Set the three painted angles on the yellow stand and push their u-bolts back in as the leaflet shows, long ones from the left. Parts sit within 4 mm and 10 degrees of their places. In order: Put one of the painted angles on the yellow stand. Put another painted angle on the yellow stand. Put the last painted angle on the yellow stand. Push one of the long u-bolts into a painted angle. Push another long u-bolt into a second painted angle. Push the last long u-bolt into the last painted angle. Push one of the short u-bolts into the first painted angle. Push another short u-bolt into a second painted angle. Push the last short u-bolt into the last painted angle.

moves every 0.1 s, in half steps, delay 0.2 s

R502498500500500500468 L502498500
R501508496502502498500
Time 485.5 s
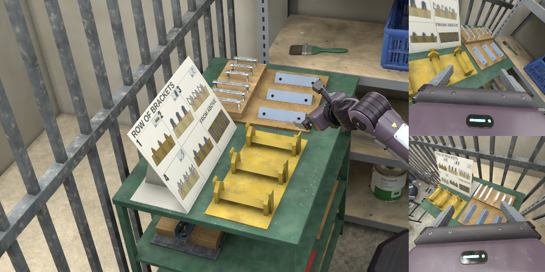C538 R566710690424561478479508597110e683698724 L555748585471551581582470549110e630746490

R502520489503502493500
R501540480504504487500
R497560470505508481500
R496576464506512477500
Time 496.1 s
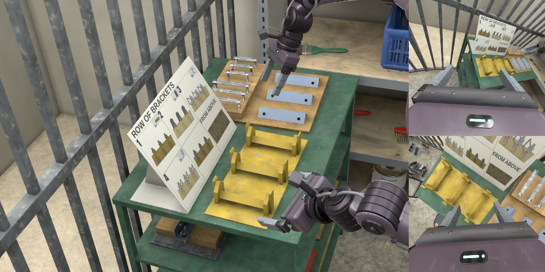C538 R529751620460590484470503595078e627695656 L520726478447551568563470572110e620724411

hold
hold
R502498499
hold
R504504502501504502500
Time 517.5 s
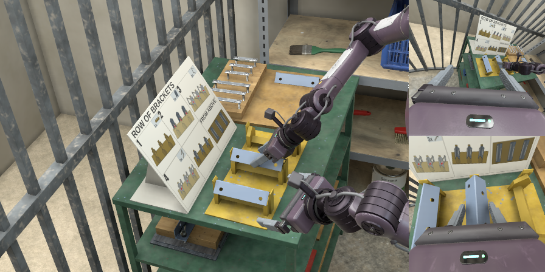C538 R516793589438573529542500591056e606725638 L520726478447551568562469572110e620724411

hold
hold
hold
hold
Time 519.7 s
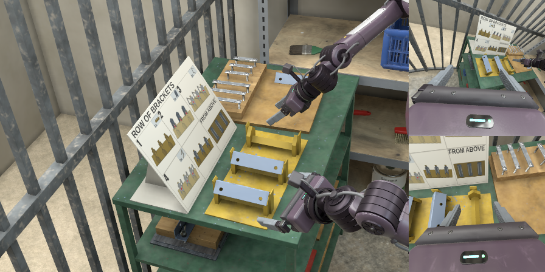C538 R533777624437573527540500592078e635704654 L520726478447551568563470572110e620724411

R545506596501498502500
R548506596
R549506595
R547506594
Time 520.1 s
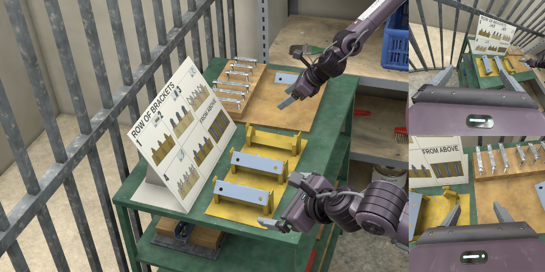C538 R543779645436572526538500592078e643685656 L520726478447551568563470572110e619724411

R547506594501498502500
R548508596
R548506596500498500500
R548508593500498500500
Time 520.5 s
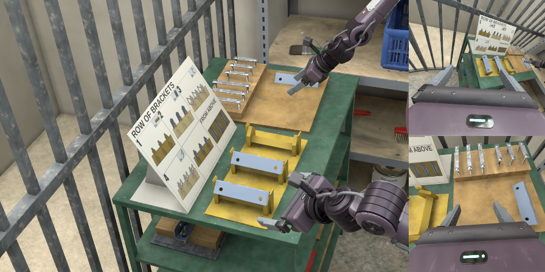C538 R552781664436572526537500593078e645672655 L520726478447551568563470572110e619724411

R545512593
R547518592
R546526587
R539530580
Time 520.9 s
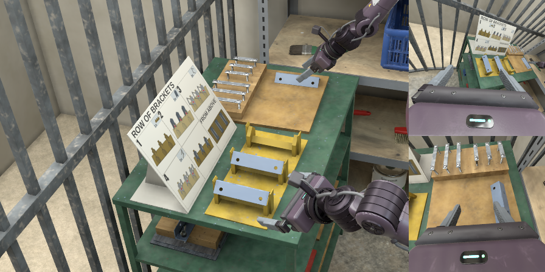C538 R562783685435572525536500593078e646669655 L520726478447551568563470572110e619724411

R531526558
R521516537
R510506518
hold
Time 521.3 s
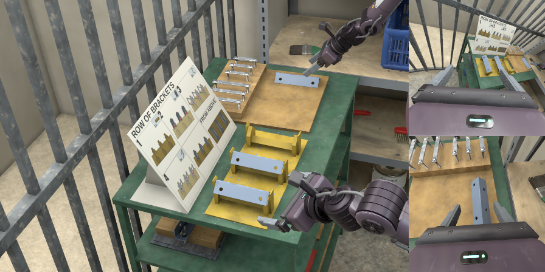C538 R571790703435572525536500593078e645675656 L520726479447551568563470572110e619724411

hold
hold
R502498499
hold
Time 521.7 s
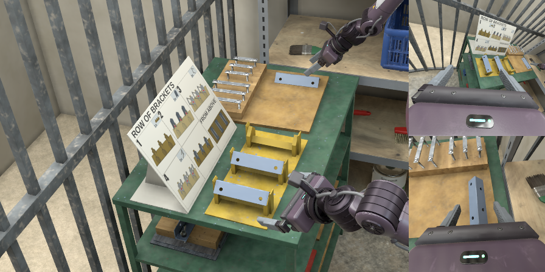C538 R571790705435572525536500593078e645677656 L520726478447551568563470572110e619724411

hold
R502496496
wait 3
R493508501
R483518504500498500500
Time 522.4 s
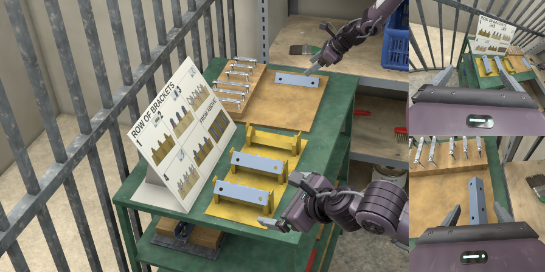C538 R571790705435572525536500593078e645677656 L520726478447551568563470572110e619724411

R472528511
R466538513
R467542510
R471538509
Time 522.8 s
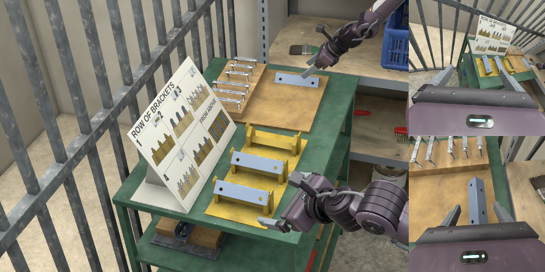C538 R568794706435572525535500594078e645683656 L520726478447551568563470572110e619724411

R483530504
R493520501
R499510498
hold
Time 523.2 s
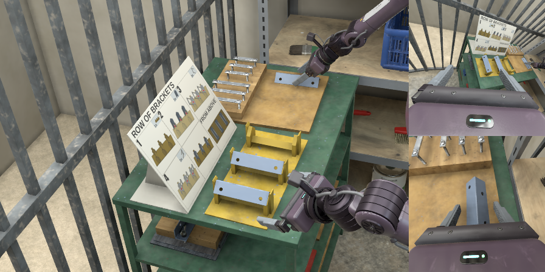C538 R561803709435572524535500594078e642696655 L520726479447551568563470572110e619724411

hold
R502498499500500500460
R502498499500500500460
R502498499500500500460
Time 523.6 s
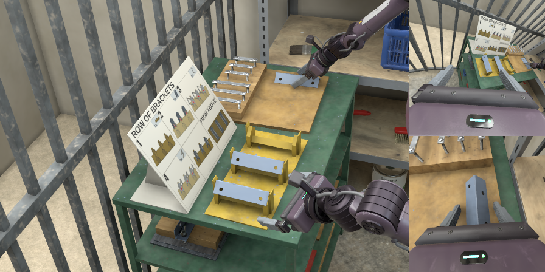C538 R561805709435572525535500594078e642697655 L520726478447551568563470572110e619724411

R502498499500500500460
R502496496500500500460
R502496496500500500490
R502496499501500502490
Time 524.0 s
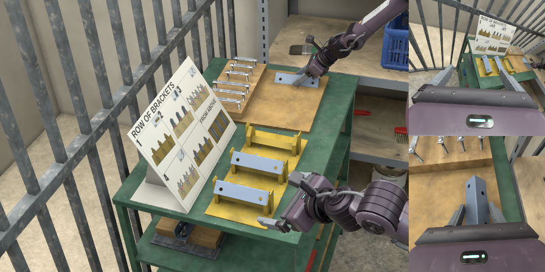C538 R561805709435572525535500593056e642697655 L520726478447551568563470572110e619724411

R502496499501500502490
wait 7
R502494499
hold
hold
hold
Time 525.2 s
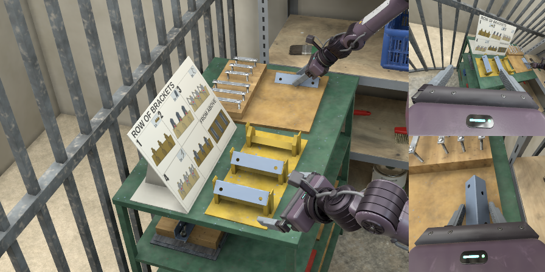C538 R561805709435572525535500594056e642697655 L520726478447551568563470572110e619724411

R500478497
R502458496
R503434497
R502418493
R496414477
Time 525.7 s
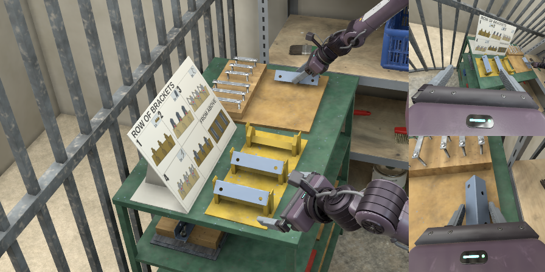C538 R561802709435572525536500593056e643693656 L520726479447551568563470572110e620724411

R488424455
R477446430
R471470411500502500500
R469488403
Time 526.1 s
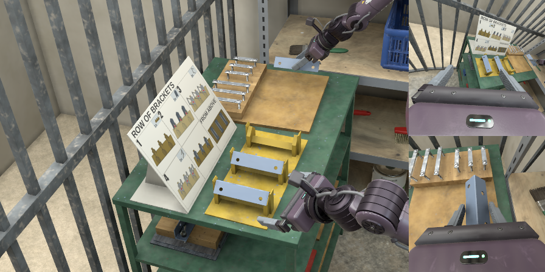C538 R559784704435572525536500593056e645676656 L520726479447551568563470572110e620724411

R468492401
R468494398498502501500
R468496398
R468496398
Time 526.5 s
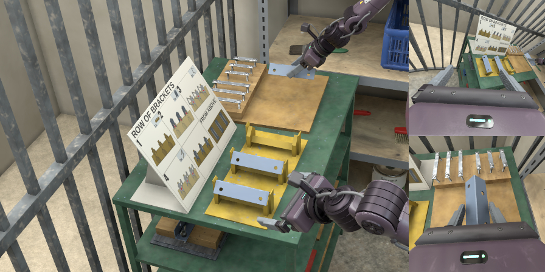C538 R552780684436572526537499593056e645672655 L520726478447551568562470572110e619724411

R468496398
R468494398501502502500
R468494398
R467494400498502501500
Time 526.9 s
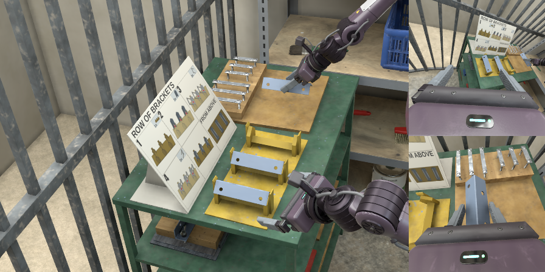C538 R545780662436572526538500593056e645677656 L520726478447551568563470572110e619724411

R468496398
R469496400500502500500
R469498403e467584486
R473512413e463580482
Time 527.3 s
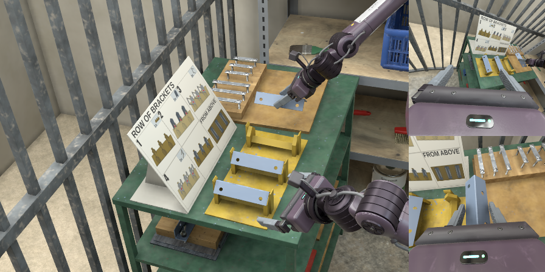C538 R537779640436572527540500592056e642691656 L520726478447551568562470572110e619724411

R477528427e468574478
R489536457e479552481
R500532484e490528488
R503518497e495512494
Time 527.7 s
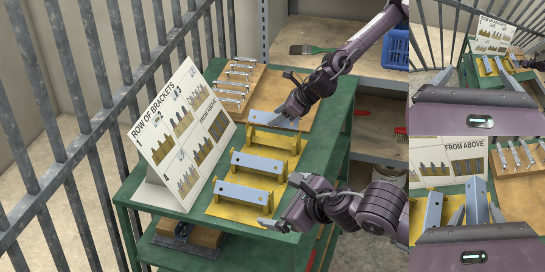C538 R531783621437572528540500592056e635708652 L520726478447551568562470572110e619724411

Re496502498
hold
R503498500500502500500
hold
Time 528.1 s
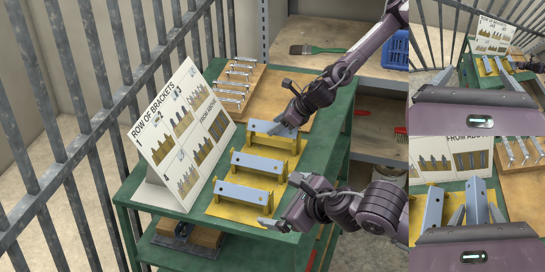C538 R530788619436572528540500592056e633712651 L520726478447551568563470572110e620724411

hold
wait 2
R503498500
R503500500
hold
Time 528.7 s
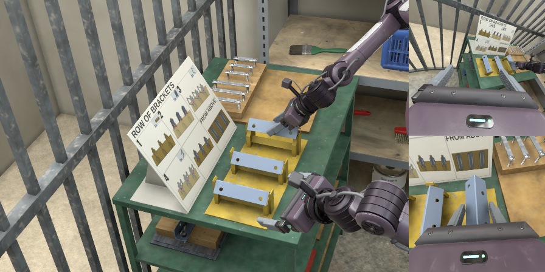C538 R530788619437572528541500591056e633712651 L520726478447551568563470572110e620724411

hold
hold
R500506500501500502500
R500516500
R500522500
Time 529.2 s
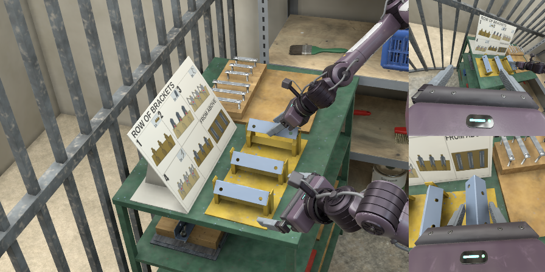C538 R530788619437572528541500591056e633712651 L520726478447551568563470572110e620724411

R503522500
R503520500
R502518499500500500522
R502508499
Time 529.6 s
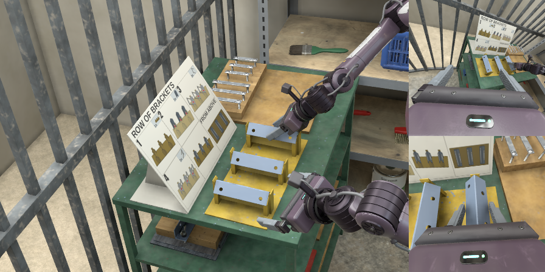C538 R530792619437572529541500591056e632714650 L520726478447551568563470572110e620724411

hold
hold
hold
R503500500
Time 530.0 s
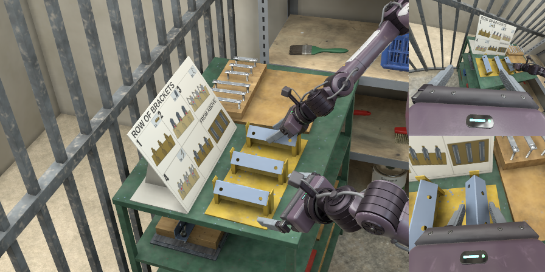C538 R530795619437572529541500591060e632716649 L520726478447551568563470572110e620724411

hold
hold
hold
R503482500
R503460500
